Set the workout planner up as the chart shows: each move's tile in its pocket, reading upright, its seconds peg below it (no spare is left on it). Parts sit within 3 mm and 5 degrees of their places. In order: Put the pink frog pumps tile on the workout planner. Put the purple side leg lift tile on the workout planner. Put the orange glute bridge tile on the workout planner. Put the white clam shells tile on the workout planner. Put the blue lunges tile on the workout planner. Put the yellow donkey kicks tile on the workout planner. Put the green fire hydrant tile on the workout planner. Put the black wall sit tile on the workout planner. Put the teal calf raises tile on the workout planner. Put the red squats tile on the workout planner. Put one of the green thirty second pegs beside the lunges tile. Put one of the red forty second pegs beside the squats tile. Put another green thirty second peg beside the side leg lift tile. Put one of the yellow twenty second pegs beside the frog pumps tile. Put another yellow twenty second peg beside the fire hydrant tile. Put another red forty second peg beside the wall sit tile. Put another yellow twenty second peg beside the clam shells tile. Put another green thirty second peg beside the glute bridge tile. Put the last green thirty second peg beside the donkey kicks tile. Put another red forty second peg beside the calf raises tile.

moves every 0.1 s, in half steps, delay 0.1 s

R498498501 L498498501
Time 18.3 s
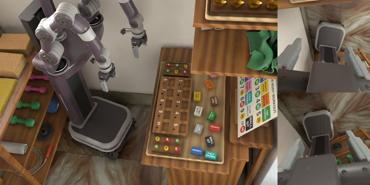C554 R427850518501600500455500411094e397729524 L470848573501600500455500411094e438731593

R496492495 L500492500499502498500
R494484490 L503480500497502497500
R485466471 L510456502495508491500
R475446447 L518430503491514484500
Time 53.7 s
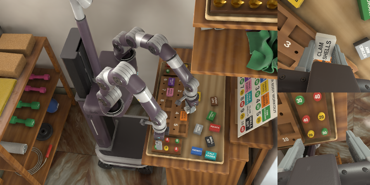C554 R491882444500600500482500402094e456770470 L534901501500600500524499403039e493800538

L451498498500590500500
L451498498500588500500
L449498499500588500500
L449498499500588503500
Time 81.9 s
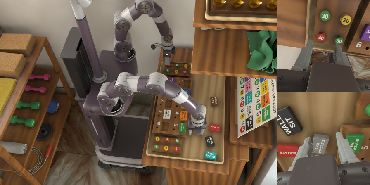C554 R544902460499600502400499497054e493801473 L509895590500600500482500402047e481774588

R577504451483478496500
R562506462486482496500
R537504476490490498500
R518500490495496497500
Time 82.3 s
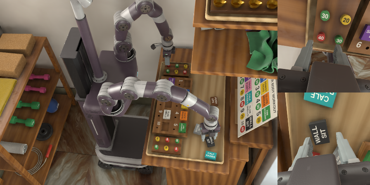C554 R557903452500600493401499485054e499812472 L509895590500600500482500402047e481774588

R505500496497498497500
R500498500
hold
hold
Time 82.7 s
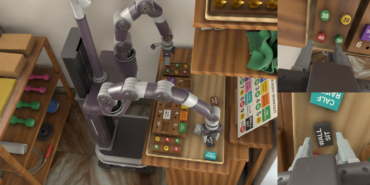C554 R558903452501600491401500484054e499812472 L509895590500600500482500402047e481774588

R498504501
R497512500
R497524500
R497528500
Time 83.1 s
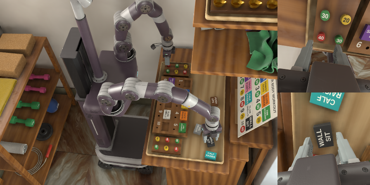C554 R558906452501600491401500484054e499814472 L509895590500600500482500402047e481774588

R498528501
R500518500
R497508500
hold
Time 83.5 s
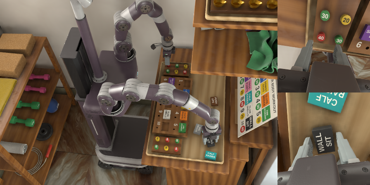C554 R558911452501600491401500484054e500817472 L509895590500600500482500402047e481774588

hold
hold
R500498500500500500460
R500498500500500500460
R498498501500500500460
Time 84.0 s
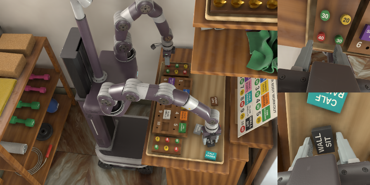C554 R558910451501600491401500484039e500817472 L509895590500600500482500402047e481774588

R498498501500500500490
R497496500500500500490
R497488500500500500490
R497476500
R494458502
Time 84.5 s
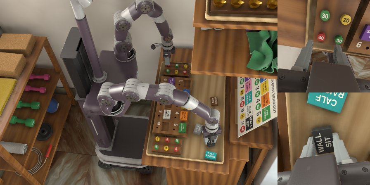C554 R558909451501600491401500484039e500816472 L509895590500600500482500402047e481774588

R488446505500502500500
R468456515500506500500
R444478525500508500500
R423492533501512502500
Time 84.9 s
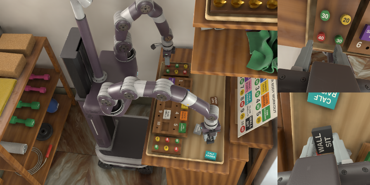C554 R554901453502600491401500487039e495805474 L509895590500600500482500402047e481774588

R411496538501514502500
R405498540500516503500
R405498543500516503500
R405498543501516502500
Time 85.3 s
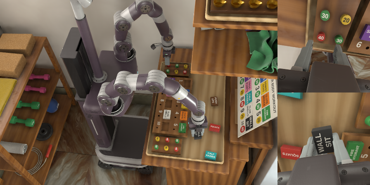C554 R536900461501600491400500497039e487793478 L509895590500600500482500402047e481774588

R405498540501514502500
R404498542501514502500
R404498542498516501500
R405500540498516501500
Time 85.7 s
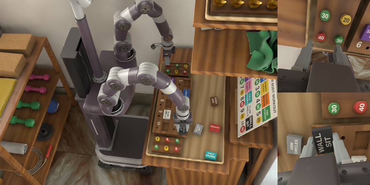C554 R517900469500600491400501507039e478784482 L509895590500600500482500402047e481774588

R412502539501514502500
R427510532501512502500
R446516523501508502500
R471518512501504502500
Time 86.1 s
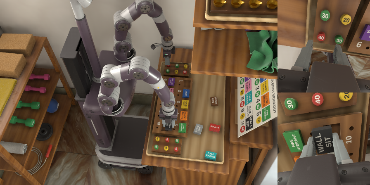C554 R501902477499600491401500517039e472782486 L509895591500600500482500402047e481774588

R487512506
R496506501500502500500
hold
hold
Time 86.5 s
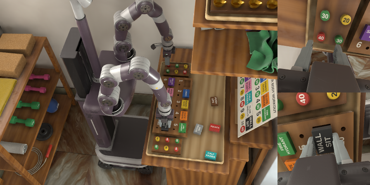C554 R498904478498600492402500518039e473783486 L509895590500600500482500402047e481774588

hold
R500500500500498500500
R500504500
R500506500
R497508500
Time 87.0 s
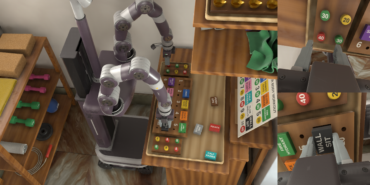C554 R498905478498600492402500518039e473783486 L509895591500600500482500402047e481774588

R497512500
R497512500
hold
hold
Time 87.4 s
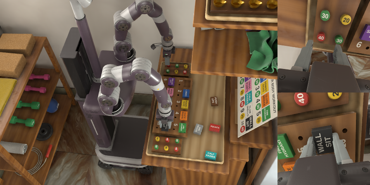C554 R498907478498600492402500518039e475785486 L509895591500600500482500402047e481774588

hold
R498500501500500500515
hold
hold
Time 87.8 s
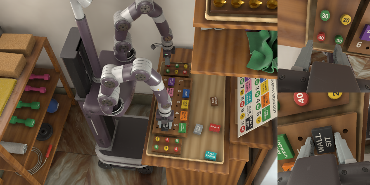C554 R498907478498600492402500518054e475785486 L509895591500600500482500402047e481774588

R499500498
R499498498
R499490498
R499482498
R503476495500496500500
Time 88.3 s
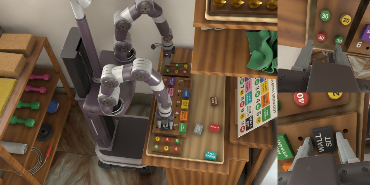C554 R499906478498600492402500518054e474784486 L509895590500600500482500402047e481774588

R512474489500488500500
R535482470500472500500
R559492449500456500500
R577500433502444499500
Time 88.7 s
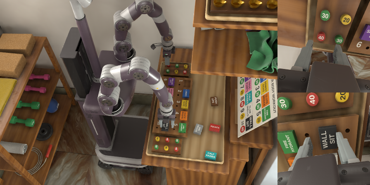C554 R503902473499600491400500504054e475783482 L509895591500600500482500402047e481774588

R587500427502436499500
R590500424499432498500
R592498423499432498500
R590498424499432498500
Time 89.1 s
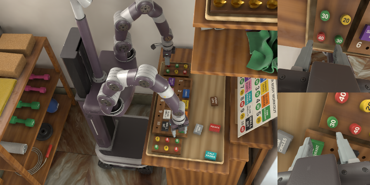C554 R522902459503600492409500460054e482789474 L509895590500600500482500402047e481774588

R590500424500432497500
R590500424500432497500
R589500425500434497500
R584500429499438498500
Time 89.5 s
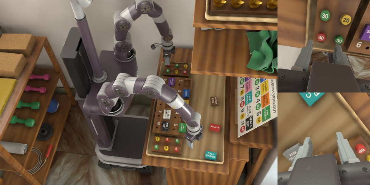C554 R540902443506600495438500422054e490801465 L509895590500600500482500402047e481774588

R574500436499444498500
R550500457499460498500
R527500476500478497500
R511498491
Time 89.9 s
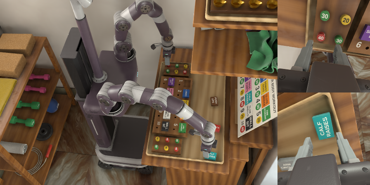C554 R553903432507600498468500405054e494812459 L509895590500600500482500402047e481774588

R502498499499498498500
hold
R500498500499500498500
hold
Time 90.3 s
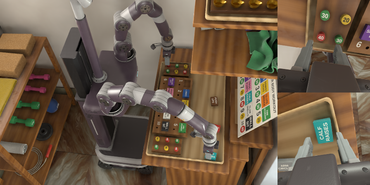C554 R554903431508600498470500405054e495813459 L509895590500600500482500402047e481774588

hold
R496504501
R496510501
R496520501
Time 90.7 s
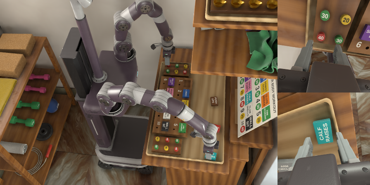C554 R554904431508600497470500405054e495813459 L509895590500600500482500402047e481774588

R497528500
R497526500
R498518501
R498508501
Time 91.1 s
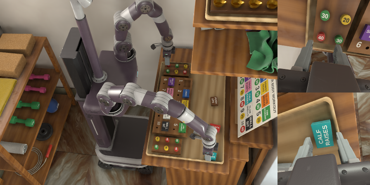C554 R554909431508600498470500405054e495817458 L509895590500600500482500402047e481774588

hold
hold
R498496501500500500460
R498496501500500500460
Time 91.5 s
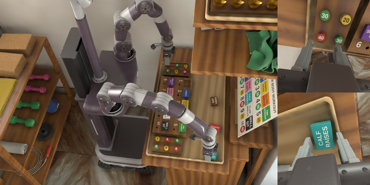C554 R554910431508600498469500405052e495817458 L509895590500600500482500402047e481774588

R498498501500500500460
R497498500500500500490
R497496500500500500490
R498488501500500500490
R498476501
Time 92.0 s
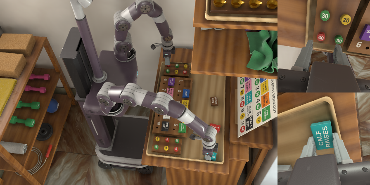C554 R554909431508600498469500405039e495816458 L509895590500600500482500402047e481774588

R495458504 L498498501
R492448509500504500500
R484458530500514500500
R472478551500524500500
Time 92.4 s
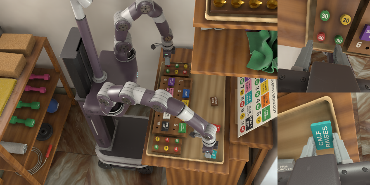C554 R553901432508600497467500405039e493809461 L509895590500600500482500402047e481774588

R463492567500532500500
R458496577500536500500
R453498583501538502500
R452498585501538502500
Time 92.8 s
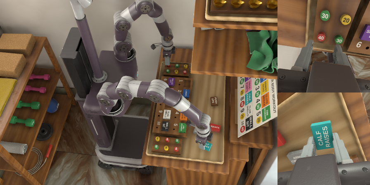C554 R546900446508600495447500415039e490798469 L509895590500600500482500402047e481774588

R452498585501540502500
R453498583501538502500
R455498585501538502500
R455498585500540500500
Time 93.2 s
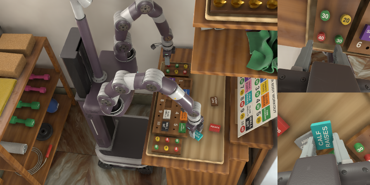C554 R536900464506600494426500433039e486791479 L509895591500600500482500402047e481774588

R453498583500540500500
R453498583501540502500
R455498582501538502500
R453498583501538502500
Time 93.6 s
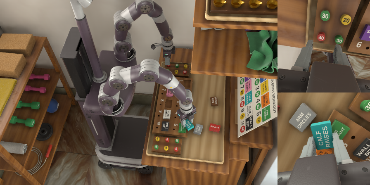C554 R527900481504600492410500457039e482787489 L509895591500600500482500402047e481774588

R453498583500540500500
R455498585500540500500
R453500583501540502500
R453500583501540502500
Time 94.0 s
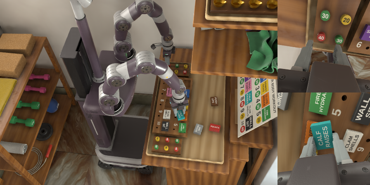C554 R517900498502600491401500484039e478784500 L509895591500600500482500402047e481774588

R455500582501538502500
R455502579501536502500
R464508566500530500500
R474516546500522500500
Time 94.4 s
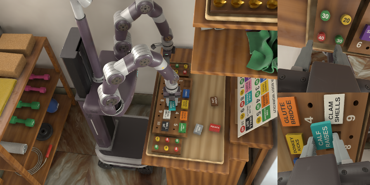C554 R508900515499600491401500510039e474784509 L509895591500600500482500402047e481774588

R485518526503512500500
R495512510
R498506501
hold
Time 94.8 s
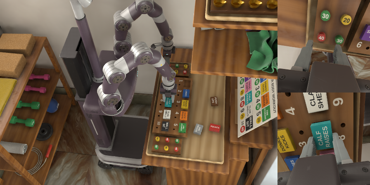C554 R506903519498600492402500518039e475786511 L509895591500600500482500402047e481774588

hold
hold
R497500500
R497502500
R497506500
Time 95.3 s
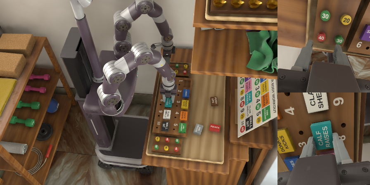C554 R506904520498600492402500518039e475786511 L509895591500600500482500402047e481774588

R497508500
R497510500
R497510500
R499508498
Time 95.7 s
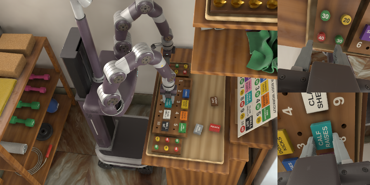C554 R506906520498600492402500518039e476788512 L509895591500600500482500402047e481774588

hold
hold
R499500498500502500515
hold
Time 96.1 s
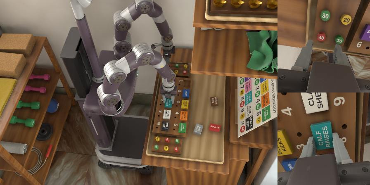C554 R506906520498600492402500518039e476788512 L509895591500600500482500402047e481774588

hold
hold
R497496500
R497488500
R500480497499498498500
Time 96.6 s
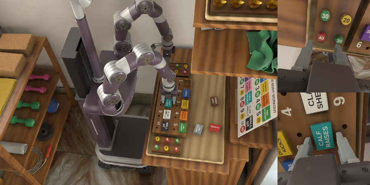C554 R506906520498600492402500518054e476787512 L509895591500600500482500402047e481774588

R503476495500496500500
R518480484500486500500
R540488467500472500500
R563496450500458500500
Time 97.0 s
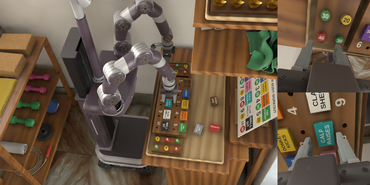C554 R509902518499600492401500511054e476786509 L509895591500600500482500402047e481774588

R576500439500450500500
R584500435500444500500
R587498432500442500500
R587498432500442497500
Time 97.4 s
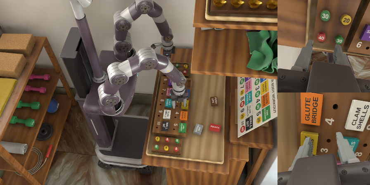C554 R525902505501600492403499475054e484790501 L509895591500600500482500402047e481774588

R587498432500442497500
R585500433499440498500
R588500434499440498500
R588500434500442497500
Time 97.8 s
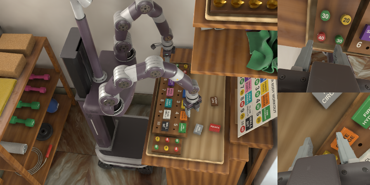C554 R543902492504600493422499438054e492797493 L509895591500600500482500402047e481774588

R588498434500442497500
R584500435500444497500
R578502440500448497500
R560504453500460497500
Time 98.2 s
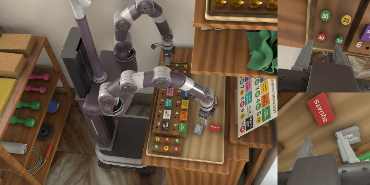C554 R561903478507600496452500412054e500809484 L509895591500600500482500402047e481774588

R539502471499474498500
R517500486499488498500
R505498496
hold
